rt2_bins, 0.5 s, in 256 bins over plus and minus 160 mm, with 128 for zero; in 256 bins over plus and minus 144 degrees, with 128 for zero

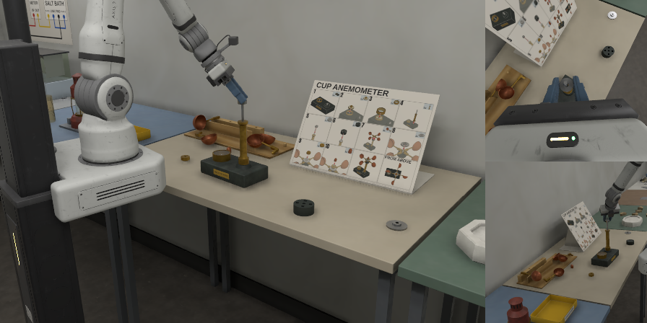R 468 -45 263, 43 -44 -79, -71 -70 0, 27. Base. Camera -444 -1187 594, 58 74 -34, 78 -63 -2

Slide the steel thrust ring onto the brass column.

0 128 128 113 128 128 128 255 128 128 128
